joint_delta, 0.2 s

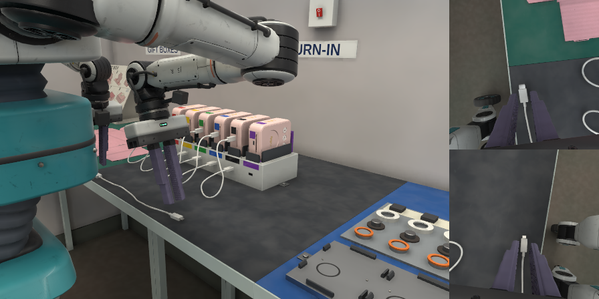R joints 77 5 -100 104 -102 100 10, 314 -34 49, 1 -31 -95, -100 -3 0, 19. L joints 98 67 -125 132 -110 77 -20, 308 317 45, -1 17 -98, 100 2 -1, 22. Torso joints 388. Base. Camera -84 -599 349, 67 69 -28, 72 -70 0

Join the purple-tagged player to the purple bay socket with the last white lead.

R494498476502478482469500 L453497516492463489511500 T499 B500500500
